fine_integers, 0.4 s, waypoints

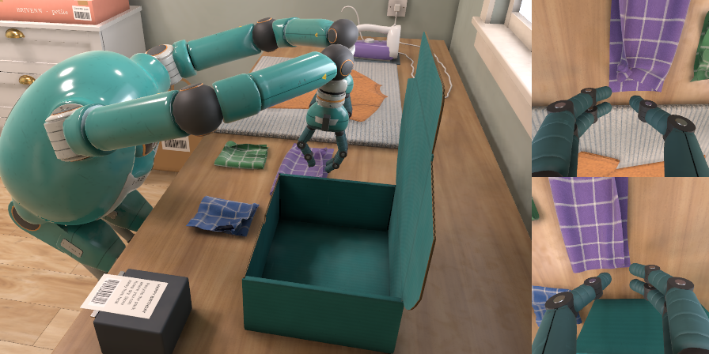R 629 -91 851, -7 0 -100, 100 0 -7, 23, tips 0 -20 145, 12 19 147, -12 19 147. L 625 123 851, -7 -1 -100, -100 0 7, 22, tips 0 20 146, 12 -19 146, -12 -19 147. Base. Camera 711 -1018 1382, -19 83 -53, 98 22 0
62877,-9086,85085,-21829,-21873,793,2252,0,-2027,14541,1151,1930,14673,-1152,1940,14669,62498,12296,85148,21758,-21825,-718,2221,0,2040,14559,1152,-1891,14634,-1151,-1892,14695,0,0,0

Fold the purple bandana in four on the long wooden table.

61592,-8861,86786,-21808,-21856,833,2208,0,-2004,14536,1151,1927,14716,-1151,1972,14689,61127,11921,86808,21736,-21807,-756,2200,0,2083,14592,1151,-1957,14649,-1151,-1907,14692,-12,-5,-1
